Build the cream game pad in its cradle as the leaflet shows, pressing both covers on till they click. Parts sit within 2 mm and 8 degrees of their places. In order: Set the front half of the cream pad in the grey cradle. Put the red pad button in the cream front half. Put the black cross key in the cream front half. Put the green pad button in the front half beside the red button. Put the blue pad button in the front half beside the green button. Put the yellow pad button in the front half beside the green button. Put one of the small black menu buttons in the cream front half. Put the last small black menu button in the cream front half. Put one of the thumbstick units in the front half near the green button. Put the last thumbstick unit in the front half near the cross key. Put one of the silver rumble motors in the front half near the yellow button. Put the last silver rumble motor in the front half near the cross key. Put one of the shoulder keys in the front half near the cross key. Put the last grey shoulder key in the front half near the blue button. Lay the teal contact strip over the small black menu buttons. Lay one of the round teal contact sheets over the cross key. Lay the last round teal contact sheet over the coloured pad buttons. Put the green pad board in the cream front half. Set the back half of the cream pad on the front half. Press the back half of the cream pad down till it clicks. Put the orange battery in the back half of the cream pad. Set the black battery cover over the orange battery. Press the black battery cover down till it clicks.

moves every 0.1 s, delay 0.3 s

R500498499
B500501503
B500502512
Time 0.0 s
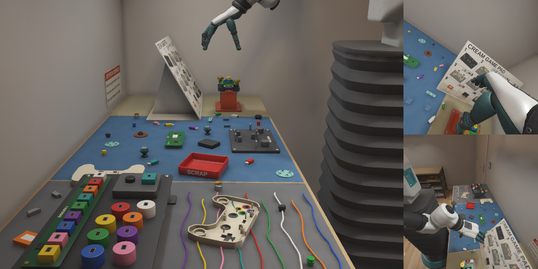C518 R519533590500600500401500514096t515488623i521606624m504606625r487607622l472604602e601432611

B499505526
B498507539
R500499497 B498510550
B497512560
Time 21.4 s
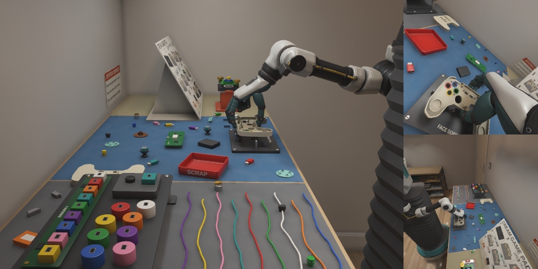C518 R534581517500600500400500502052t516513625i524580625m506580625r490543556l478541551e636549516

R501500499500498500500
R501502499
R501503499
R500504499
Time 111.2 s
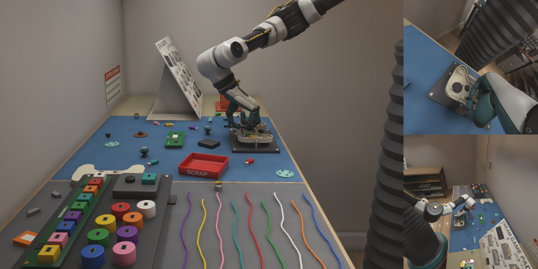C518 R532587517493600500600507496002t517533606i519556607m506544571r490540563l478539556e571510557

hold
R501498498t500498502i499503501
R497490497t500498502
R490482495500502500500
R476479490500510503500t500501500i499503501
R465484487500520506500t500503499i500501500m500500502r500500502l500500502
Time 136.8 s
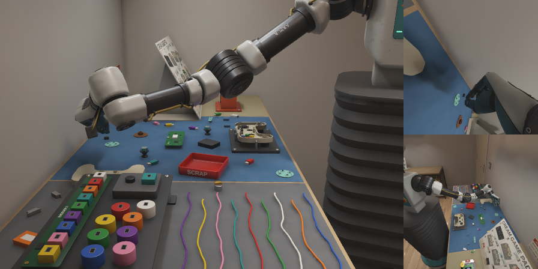C518 R436578492521570568405500530000t515539625i517551626m507544573r490540565l478539559e520540490

R497497530495505503500t501491499i499510500m500500502r500500502l500500501
R495497545491509505500t500488500i498517501m500500503r500500502l500500502
R493497555488512506500t500489500i499512499
R493498558487513506500
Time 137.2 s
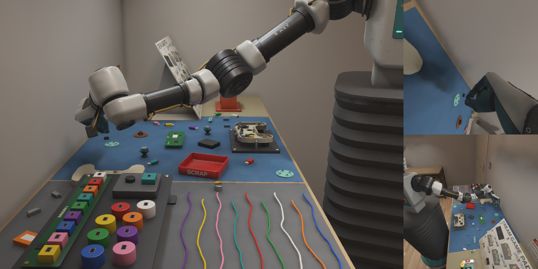C518 R435578494522571567405500531000t515540625i517552626m506544572r490540564l479539558e520540492

R494502552488512505500
R496508542490510504500
R498512529493507503500
R500512516
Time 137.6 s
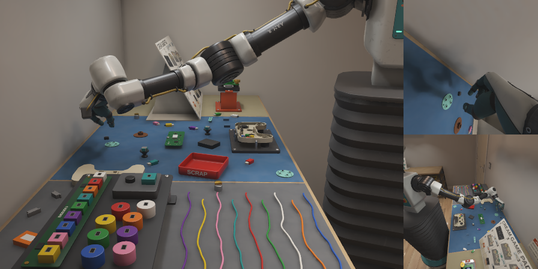C518 R433579512525581554410498544011t515528625i515565625m506544575r490540566l479539560e516535513

R501510506
R503506501
hold
hold
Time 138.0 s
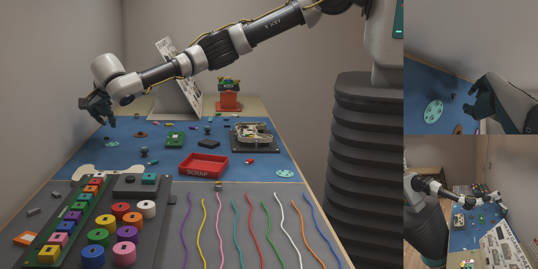C518 R431583524526586543415500552012t515528624i516565625m506544575r490540566l479539560e515529522

hold
hold
R502500496505491501500
R503502492510481501500
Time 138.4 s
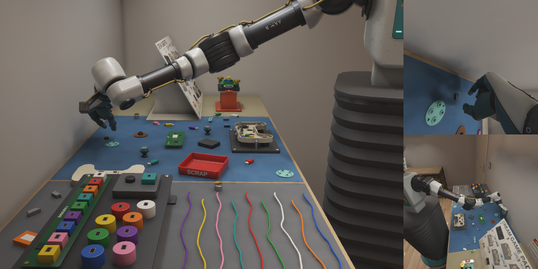C518 R431585525526586543415499553012t515528624i516565625m506544575r490540566l479539560e515530522

R504504491514475500500
R504503492515475499500
R503503493515475498500
R503503493515475497500
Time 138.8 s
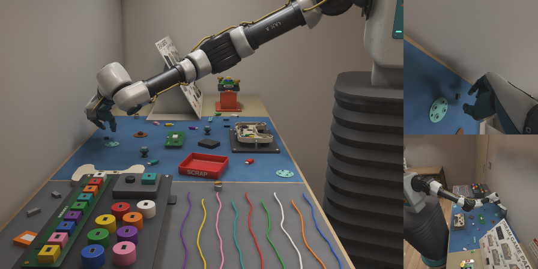C518 R431586523518582554408495539012t515528624i516565625m506544575r490540566l479539560e516531524

R503503493516475496500
R503504493515477495500
R503507495512482496500
R502508497508488497500
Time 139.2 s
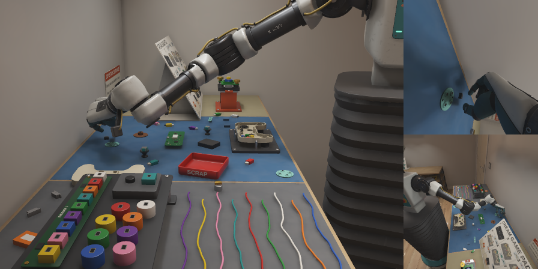C518 R430588521499569572400494505012t515528624i516565625m506544575r490540566l479539560e519533530

R502507498
R501504499
R501502500500500500500
R501501501t500506500i500496500
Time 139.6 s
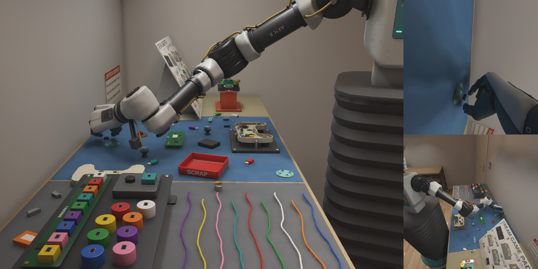C518 R430590520486558580402500482012t515528624i516565625m506544575r490540566l479539560e522535533

hold
Ri500496500
Rt500505500i500495500
Rt500504500
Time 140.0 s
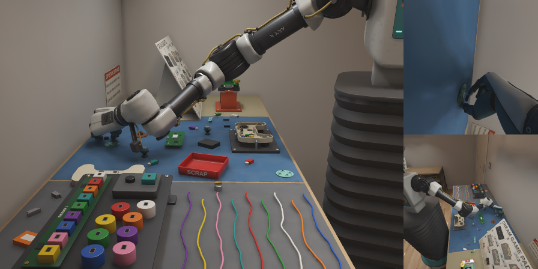C518 R430592520485558580402500482011t515529624i516565625m506544575r490540566l479539560e523537532

Rt500503500i500499500
Rt501503499i501496499m500500499r500500499l500500499
Rm500500497r500500498l500500498
Rt501505499i501494499r500500497l500500497
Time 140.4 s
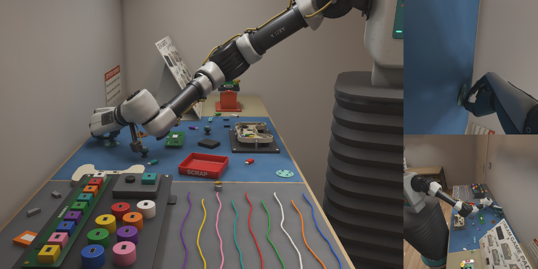C518 R430592520485558580402500482003t515534625i515561626m506544575r490540566l479539560e523537532

Rm500500497
hold
hold
hold
R501498500
